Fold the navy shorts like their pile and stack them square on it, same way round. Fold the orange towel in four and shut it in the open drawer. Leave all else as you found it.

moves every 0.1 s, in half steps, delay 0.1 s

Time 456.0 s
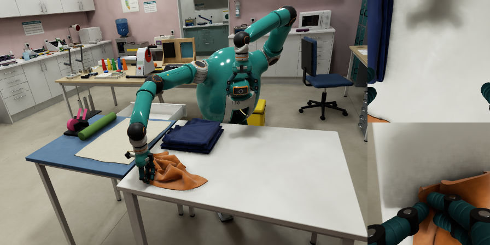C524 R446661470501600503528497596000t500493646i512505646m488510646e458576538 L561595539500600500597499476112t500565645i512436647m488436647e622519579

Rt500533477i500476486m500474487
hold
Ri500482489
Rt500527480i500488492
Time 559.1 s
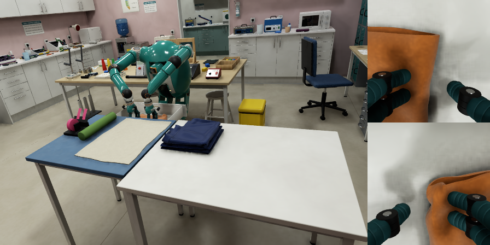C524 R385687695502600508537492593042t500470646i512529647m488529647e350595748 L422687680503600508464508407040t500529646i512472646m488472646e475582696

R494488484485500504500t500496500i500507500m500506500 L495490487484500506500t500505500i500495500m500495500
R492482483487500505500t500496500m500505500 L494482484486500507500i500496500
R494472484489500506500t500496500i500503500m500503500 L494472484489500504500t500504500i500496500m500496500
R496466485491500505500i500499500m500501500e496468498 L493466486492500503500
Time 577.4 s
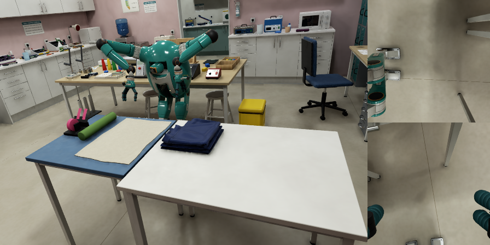C524 R374653730486592464412504547100t500441645i512558647m488558647e331546769 L479644706500600500463500407126t500575646i512426647m488426647e544548716

R494490515509502495500t500499500i500501500m500501500
R492492514509502495500t500491500i500508500m500509500e483498523
R491492511508502497500t500498500i500502500m500502500e482506523
R492492509506502496500t500492501i500510500m500510500
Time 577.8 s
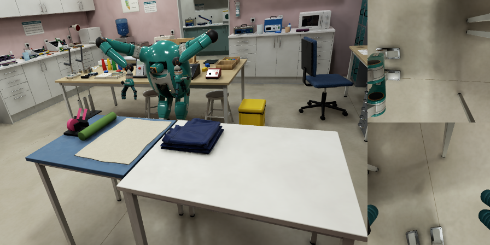C524 R372651734488595471413504549114t500434646i512565647m488565647e328545774 L480644706500600500463500407126t500575646i512426647m488426647e544548716

R491494507506502496500t500498500i500502500m500502500
R492494503506502496500t500493500i500507500m500507500
R495498502
R497500501503502499500
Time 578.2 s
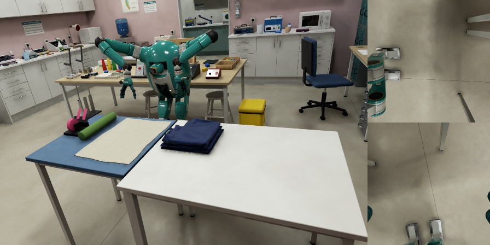C524 R370650735491596475414505550126t500428646i512572647m488572647e326544777 L479644706500600500463500407126t500575646i512426647m488426647e544548716

Rm500501500
hold
hold
hold
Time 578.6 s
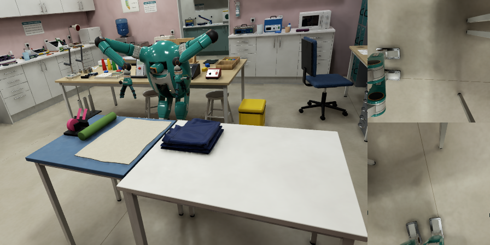C524 R370650735491597476414504551126t500425646i512574647m488574647e326544777 L480644706500600500463500407126t500575646i512426647m488426647e544548716

hold
hold
hold
hold
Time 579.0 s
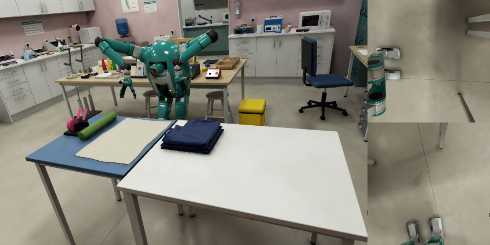C524 R370650735491597476414504551126t500425646i512574647m488574647e326544777 L480644706500600500463500407126t500575646i512426647m488426647e544548716

hold
hold
hold
hold
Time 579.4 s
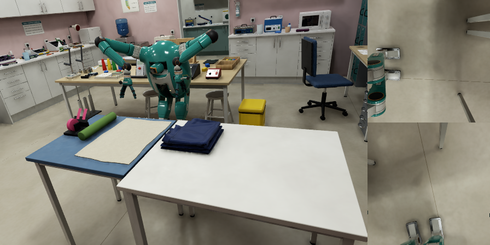C524 R370650735491597476414504551126t500425646i512574647m488574647e326544777 L480644706500600500463500407126t500575646i512426647m488426647e544548716

done
